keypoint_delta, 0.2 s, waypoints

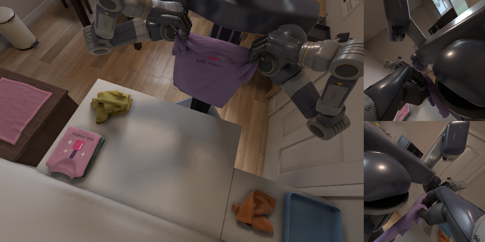R 25 397 507, 42 91 6, 90 -42 12, 1, tips 17 41 123, 21 58 125, 4 57 124, -12 53 122, -27 55 109. L 279 398 424, -31 91 29, 65 42 -63, 2, tips 16 -40 122, 21 -57 125, 4 -58 124, -12 -54 122, -28 -56 109. Base. Camera 1615, 7 91 41, 100 -7 0

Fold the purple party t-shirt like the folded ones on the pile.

R500500500504498501496502500t500506498i500494498m500498499r500500500l500500500 L500500500498498502503502497t500496499i500505498m500501500r500500500l500500500 B500500500
